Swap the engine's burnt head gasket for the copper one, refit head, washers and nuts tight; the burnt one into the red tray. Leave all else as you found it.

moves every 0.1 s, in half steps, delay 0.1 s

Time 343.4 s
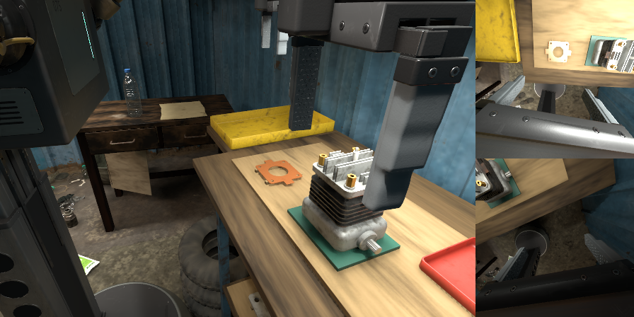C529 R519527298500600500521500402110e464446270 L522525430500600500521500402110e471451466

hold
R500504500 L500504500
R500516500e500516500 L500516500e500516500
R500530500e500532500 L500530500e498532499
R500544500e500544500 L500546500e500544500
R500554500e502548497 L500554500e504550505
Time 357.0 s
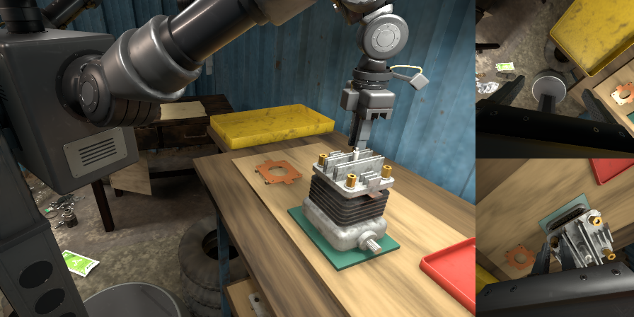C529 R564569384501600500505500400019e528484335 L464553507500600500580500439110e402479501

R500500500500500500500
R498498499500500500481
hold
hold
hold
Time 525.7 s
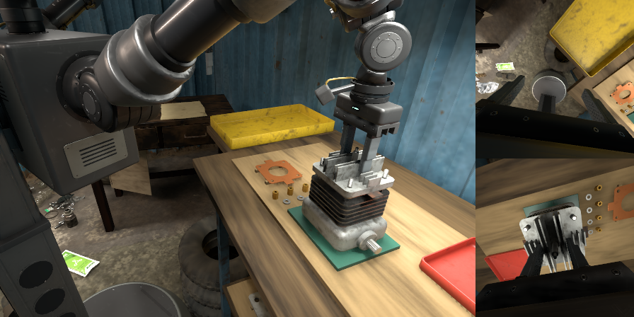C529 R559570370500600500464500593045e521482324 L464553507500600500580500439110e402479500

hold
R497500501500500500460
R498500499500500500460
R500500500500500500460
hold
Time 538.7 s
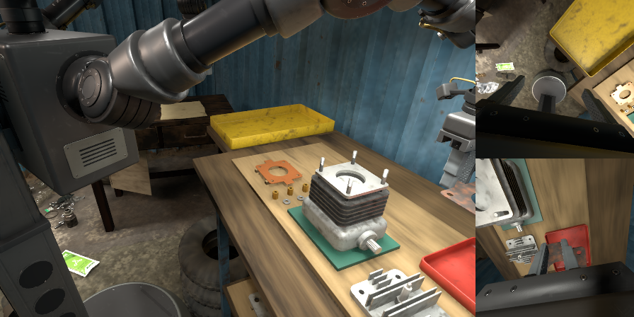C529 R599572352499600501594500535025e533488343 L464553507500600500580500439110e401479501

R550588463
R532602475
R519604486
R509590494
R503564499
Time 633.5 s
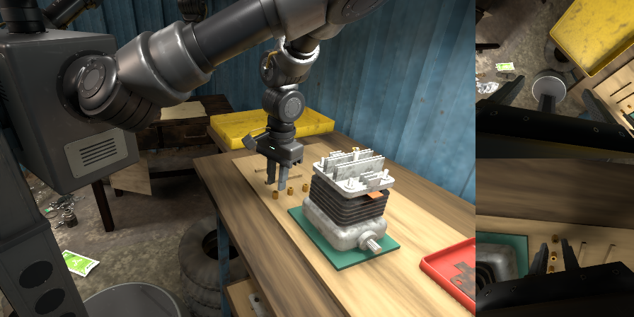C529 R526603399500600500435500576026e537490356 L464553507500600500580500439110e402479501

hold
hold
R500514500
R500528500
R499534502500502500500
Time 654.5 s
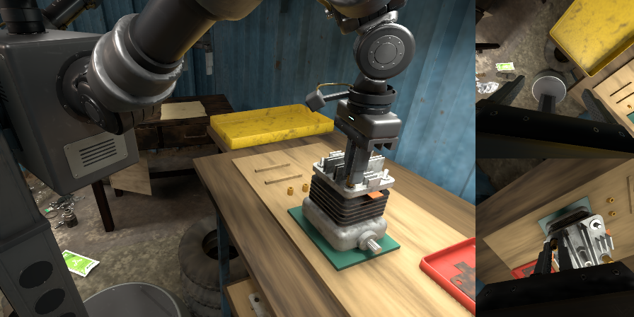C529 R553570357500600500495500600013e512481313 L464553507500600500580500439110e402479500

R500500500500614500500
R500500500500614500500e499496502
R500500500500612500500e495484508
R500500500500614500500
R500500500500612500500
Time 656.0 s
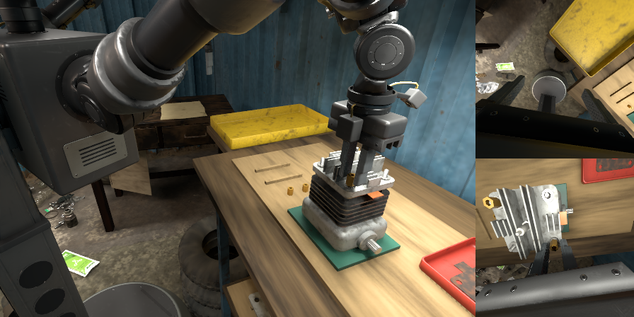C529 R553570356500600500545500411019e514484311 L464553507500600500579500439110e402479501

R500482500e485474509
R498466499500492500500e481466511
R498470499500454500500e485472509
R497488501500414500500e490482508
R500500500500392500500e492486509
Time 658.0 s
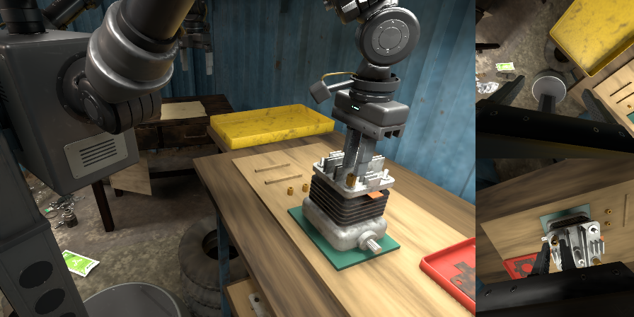C529 R552565357500600499457501590019e507469321 L464553507500600500580500439110e402479500

R500502500500386500500
R500500500501386498500e500498500
R499498502500386500500e502508489
R499498502500388500500
R501500498500388500500
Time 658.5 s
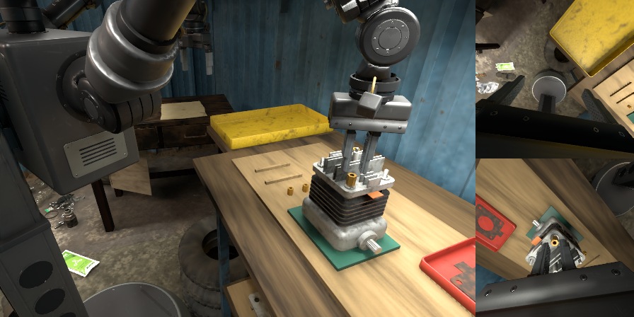C529 R552565357500600500401500511019e507470319 L464553507500600500580500439110e402479501

R501500498500388500500
R499500502500386500500
R497502501500394500500
R498518499500432500500
R500532500500472500500
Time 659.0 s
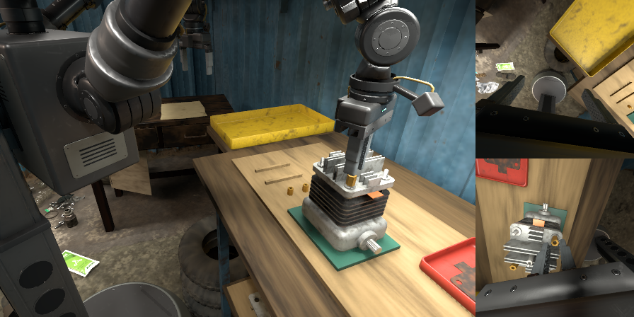C529 R553565357500600500436500423019e506467322 L464553507500600500580500439110e402479500

R500528500
hold
hold
R497498501500502500481
hold
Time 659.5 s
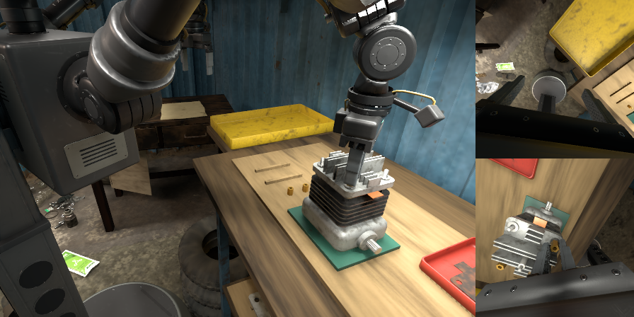C529 R553570357500600500446500416019e508469322 L464553507500600500579500439110e402479500

R500500500500500500500
hold
hold
hold
R501500498500544500500
R501500498500590500500
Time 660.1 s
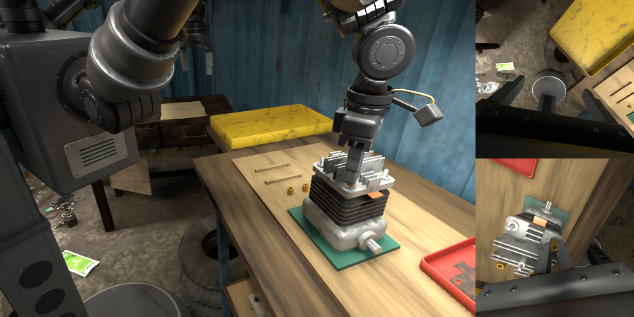C529 R552570357500600500446500416013e508469322 L464553507500600500580500439110e402479500

R501500498500610500500
R501500498500612500500
R501500498500614500500
R501500498500614500500
R499500497500612500500
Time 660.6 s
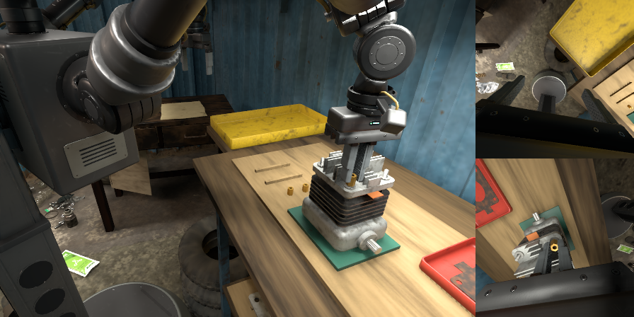C529 R553570357500600500400500491013e509473319 L464553507500600500580500439110e402479500

R498500499500614500500
R498500499500612500500
R498500499500612500500e505508496
R498500499499614502500
R498500499499612502500
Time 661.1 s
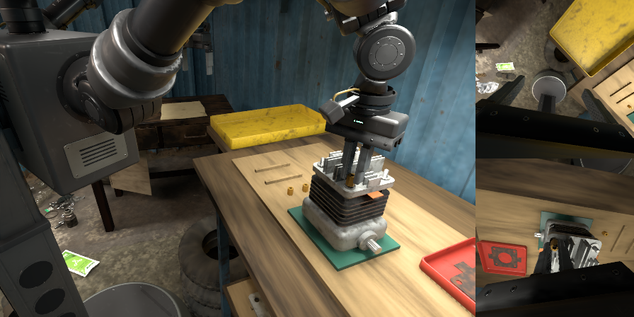C529 R553570357500600500439500579013e511476316 L464553507500600500580500439110e402479500

R498500499500612500500
R498500499500614500500
R498500499500614500500
R498500499500612500500
R498500499500612500500
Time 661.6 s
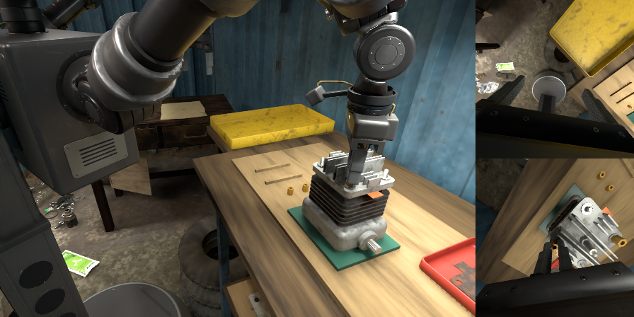C529 R553570357500600500534500594013e512480313 L464553507500600500580500439110e402479501

R497500501500612500500
R497500501500614500500
R499500502500614500500e503506499
R499500502500612500500e497488508
R499500502500612500500
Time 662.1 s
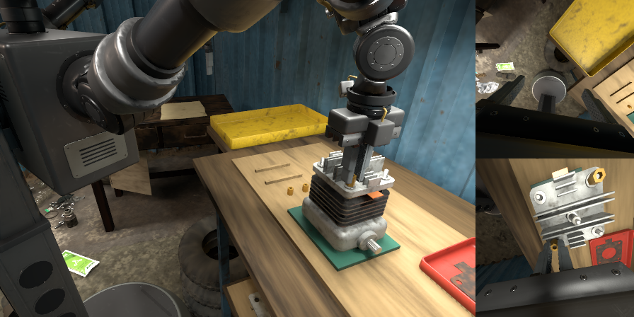C529 R553570356500600500598500521013e513483311 L464553507500600500579500439110e402479500

R500500500500612500500
R500500500502612501500e503510495
R500500500502612501500e496490507
R500500500500606500510
R500500500500570500506
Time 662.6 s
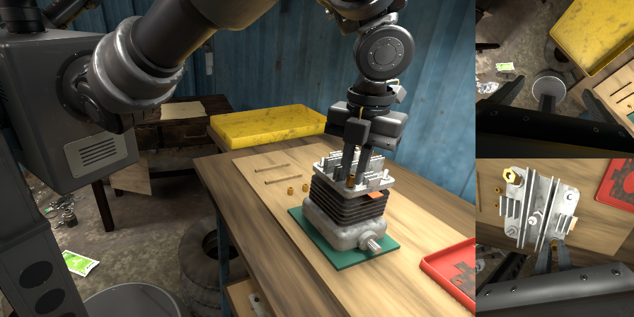C529 R552570357500600500571500429013e513482312 L464553507500600500579500439110e402479501

hold
R500500500500504500500
R500496500
R499480502
R499464502500492500500e483472508
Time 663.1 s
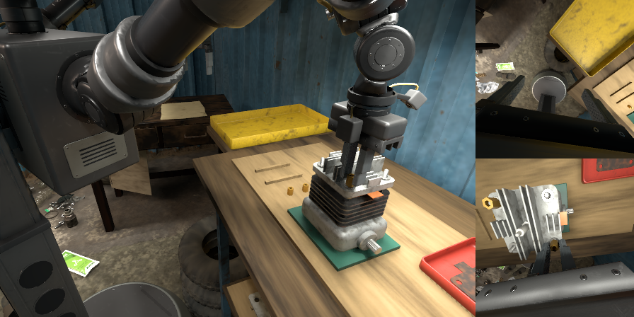C529 R553570356500600500545500411019e513482312 L464553507500600500580500439110e402479500

R500470500500456500500e484472511
R498488499500414500500e489480510
R498500499500392500500e492486509
R500500500500388500500
R500500500500386500500
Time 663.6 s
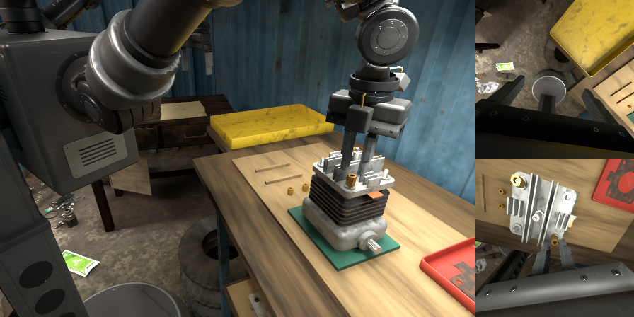C529 R552565357500600500583500444019e510477314 L464553507500600500580500439110e402479500

R500498500500388500500
R500500500500388500500
R500500500500388500500
R500500500500388500500
R500500500500388500500e492482512
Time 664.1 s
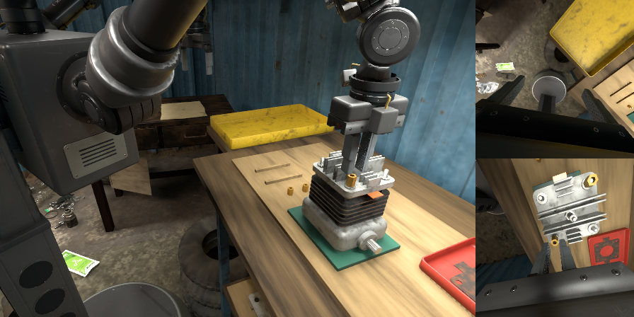C529 R553565357500600500592500540019e508473317 L464553507500600500580500439110e402479500

R498498499501388498500
R497498501501386498500
R499500502500388500500
R500500500500386500500e501500503
R500500500500388500500
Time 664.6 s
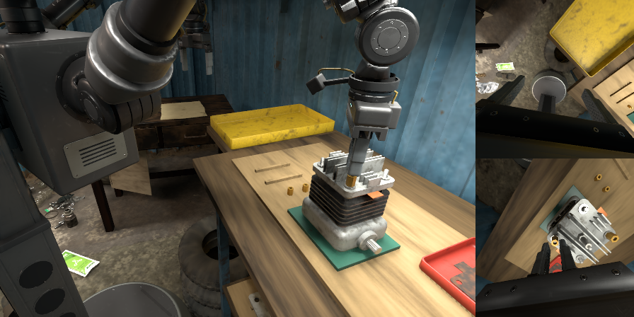C529 R552565357500600500515500599019e507470320 L464553507500600500580500439110e402479500

R500500500500388500500
R500498500500386500500
R500498500500386500500e503506492
R500498500500388500500
R500500500500388500500
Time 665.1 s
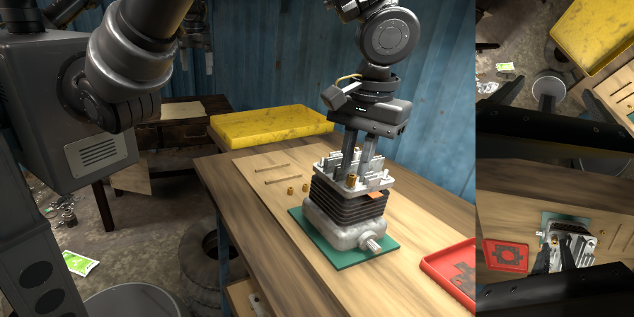C529 R552565357500600500425500566019e507469320 L464553507500600500580500439110e402479500

R500500500500386500500e498496503
R499500502500386500500e504510490
R499500502500386500500
R498500499500388500500
R499500497500388500500
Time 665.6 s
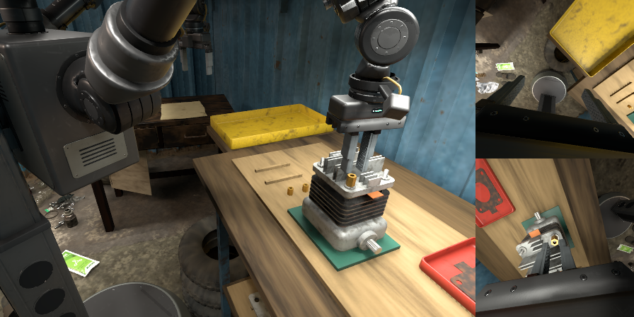C529 R553565357500600500404500471019e507470320 L464553507500600500580500439110e402479500

R500502500500394500500
R500518500500430500500
R499534502
R500530500
hold
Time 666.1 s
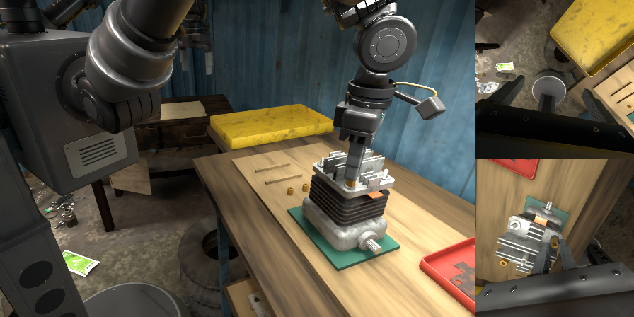C529 R552568357500600500446500416019e508469321 L464553507500600500580500439110e402479500

R500500500500500500500
R497498501500500500481
hold
hold
hold
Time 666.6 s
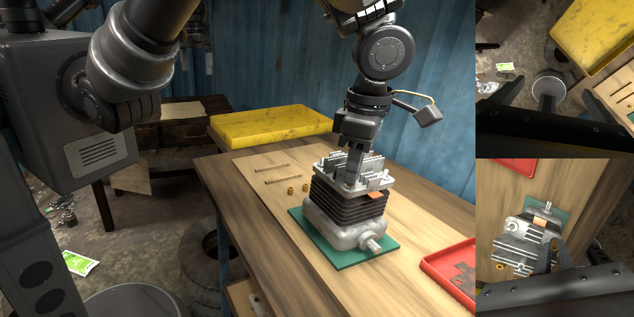C529 R552570357500600500446500416014e509470321 L464553507500600500580500439110e402479500

hold
hold
R501500498500544500500
R501500498500586500500
R501500498500608500500
R501500498500610500500
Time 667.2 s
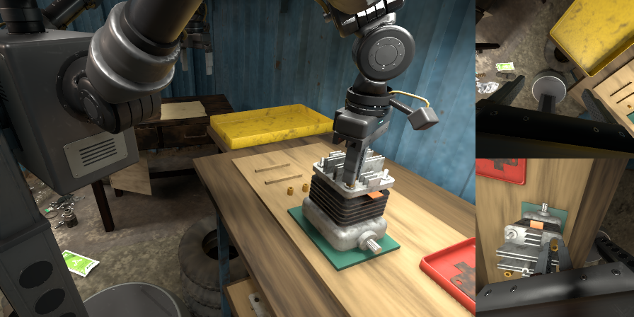C529 R552570357500600500424500435013e509471320 L464553507500600500580500439110e402479500

R501500498500610500500
R501500498500610500500
R498500499500610500500
R498500499500610500500
R498500499500612500500
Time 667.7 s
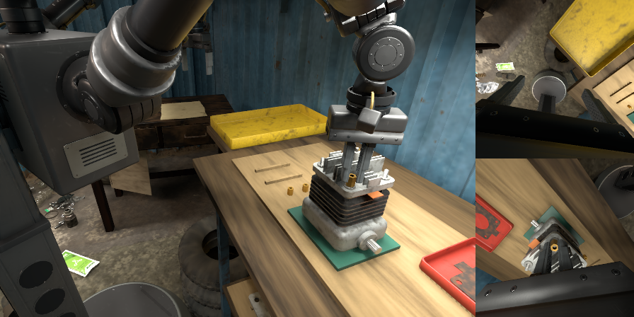C529 R553570357500600500404500527013e510475317 L464553507500600500580500439110e402479500

R498500499500610500500
R498500499500608500500
R498500499500610500500
R498500499500612500500
R498500499500610500500
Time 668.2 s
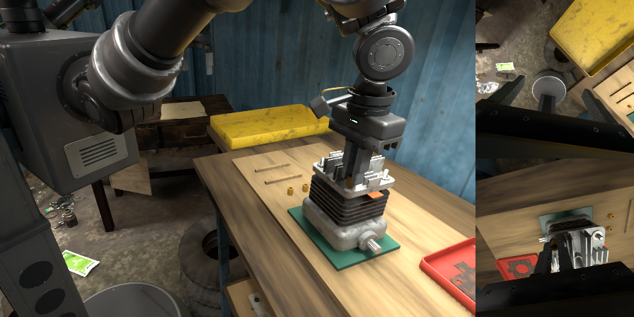C529 R553570357500600500469500595013e512479314 L464553507500600500580500439110e402479500

R498500499500610500500
R498500499500610500500
R498500499500610500500
R497500501500608500500
R497500501500610500500e503508495
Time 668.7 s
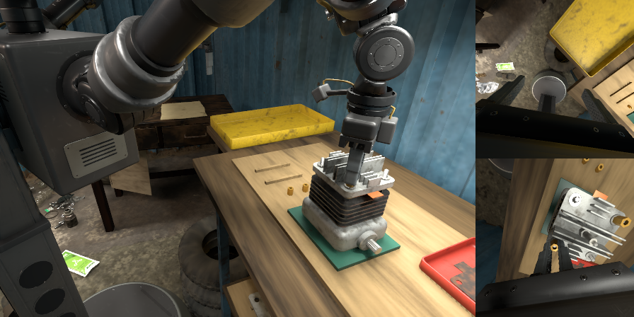C529 R553570357500600500562500579013e513482312 L464553507500600500580500439110e402479500

R499500502500610500500e496488507
R499500502500610500500
R499500502500608500500e498500499
R500500500500610500500
R500500500500612500500e502504497
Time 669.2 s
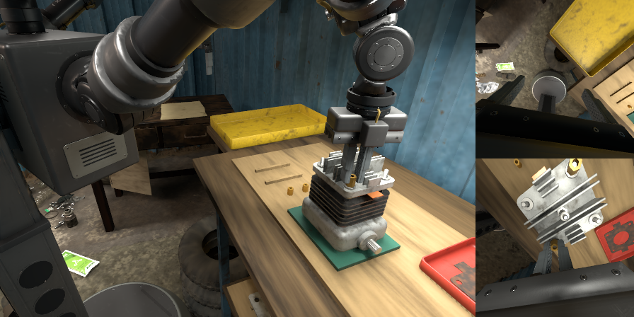C529 R553570356500600500600500493013e513482312 L464553507500600500579500439110e402479500

R500500500500612500500e496490502
R500500500500606500500
R500500500500570500500
hold
R500500500501506498500
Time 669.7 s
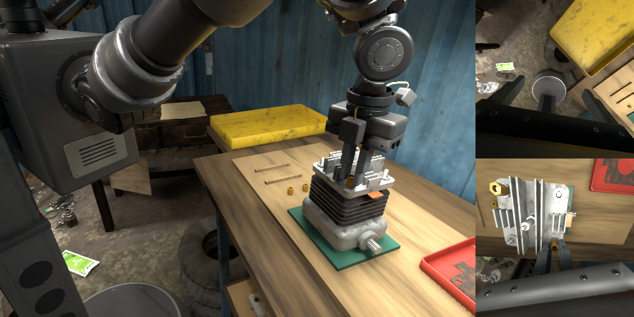C529 R552570357500600500560500420015e513482312 L464553507500600500580500439110e402479501

hold
R500500500500502500500
hold
hold
R500500500500500500510
R500500500500500500505
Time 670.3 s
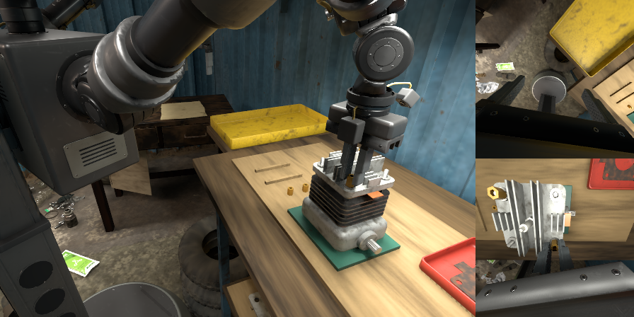C529 R552570357500600500558500418015e513482312 L464553507500600500580500439110e402479500

hold
hold
R500488500
R499466502
R492460512500492500500
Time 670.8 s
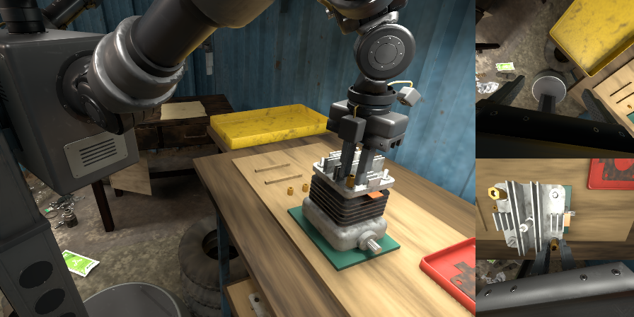C529 R553569357500600500558500418020e513482312 L464553507500600500579500439110e402479500

R485474531500478500500
R474488564502458501507e507480533
R471496590500438500500e519476555
R476500608500424500500e528474572
R485502613502418501500e531474586
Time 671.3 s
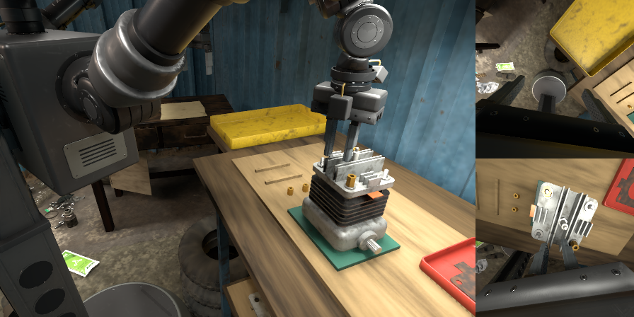C529 R548564371500600499582499443026e513476319 L464553507500600500580500439110e402479500

R492504613502416501500
R498508615502414501500
R499524609502408501500e532498599
R501548598502398501500e542522591
R502576575503396499500e546536577
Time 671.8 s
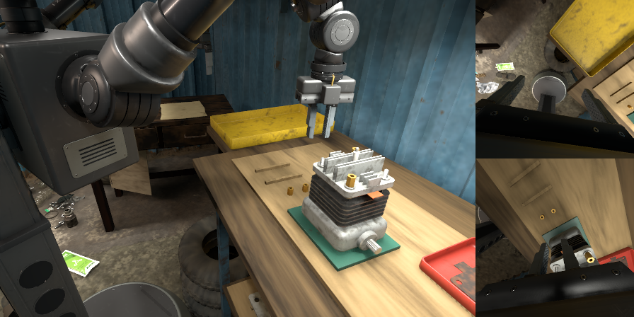C529 R547568399500600499598500517026e521471345 L464553507500600500579500439110e402479500

R504598545503400499500e544544561
R502610520503408499500
R501614506503414499500
R500602500503428499500
R501580498501446498500
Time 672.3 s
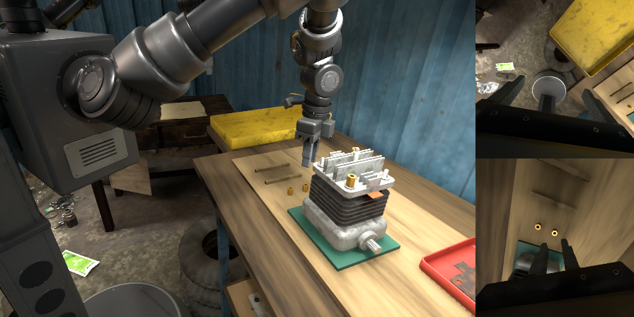C529 R547594408499600500553501585026e532482361 L464553507500600500580500439110e402479501

R501552498501464498500
hold
R498504499500496500500
hold
hold
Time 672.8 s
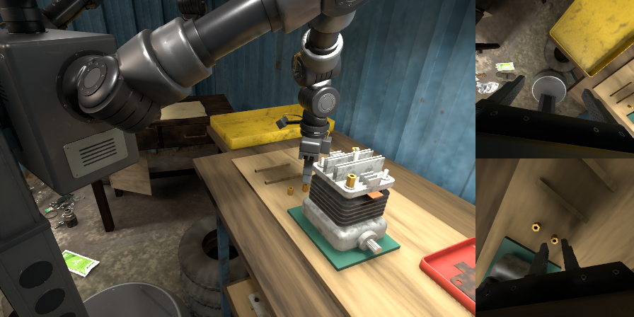C529 R547603408500600500534500594026e536488365 L464553507500600500580500439110e402479501

R500514500
R500528500
R501534498
R499530497
R498520499
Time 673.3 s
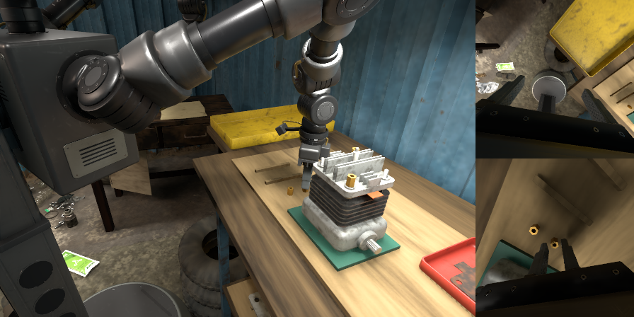C529 R547608407500600500534500594026e538491366 L464553507500600500580500439110e402479501

R500506500501498498500
R500500500
R500500500500500500475
hold
hold
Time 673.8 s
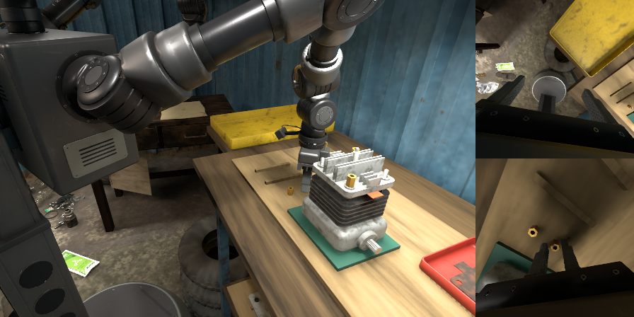C529 R547610407500600500533500594020e539493367 L464553507500600500580500439110e402479501

hold
hold
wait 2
R498478499500492500500
R498456499500480500500
R499426502500454500500e476454475
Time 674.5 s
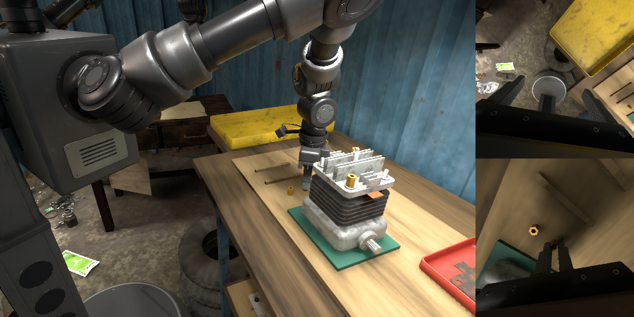C529 R547607407500600500530500595013e538492367 L464553507500600500580500439110e402479500

R498408499500428500500e473452464
R500396500500414500500e467446462
R500396500500410500500e467454462
R500396500498408499500e466454469
R503398495498406499500e469464466
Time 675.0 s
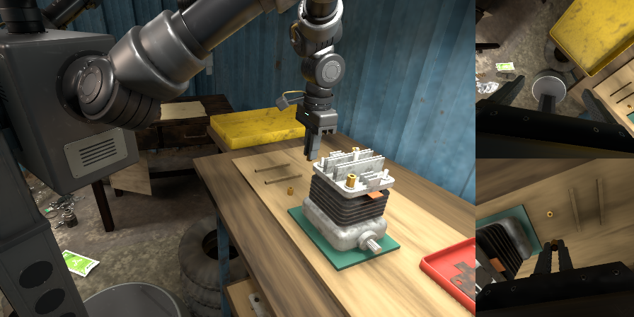C529 R547583407500600501464499593013e531480358 L464553507500600500580500439110e402479500

R512404484499400502500e469466466
R523420467499396502500
R539444446500396500500
R551468431498398499500
R558486421498402499500
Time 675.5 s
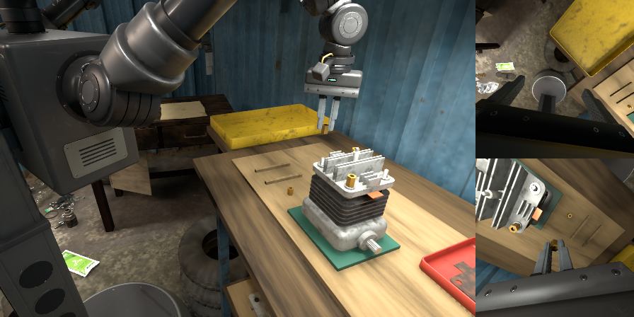C529 R553563399500600501405500530013e522471348 L464553507500600500580500439110e402479500

R561496416498404499500
R560500413500406500500
R557500411500408500500
R547500407498408499500
R535502411499416497500
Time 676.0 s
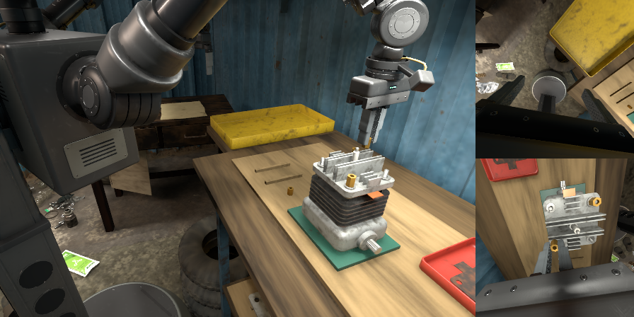C529 R568562377499600501414500449013e519470341 L464553507500600500580500439110e402479500

R521510433498438499500
R510518459498464499500
R505516482498484499500
R500506496500494500500
hold
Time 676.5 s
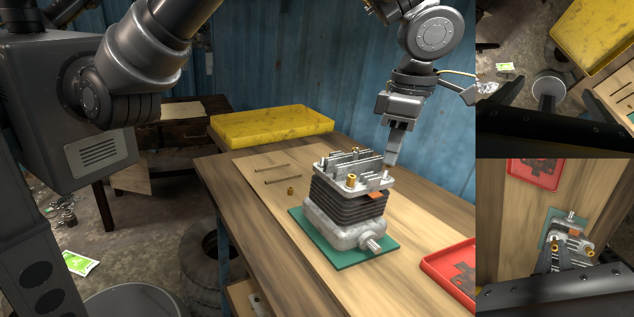C529 R572565364500600500440500420013e517470336 L464553507500600500580500439110e402479500

hold
hold
R500500500
hold
R499506502
R499512502
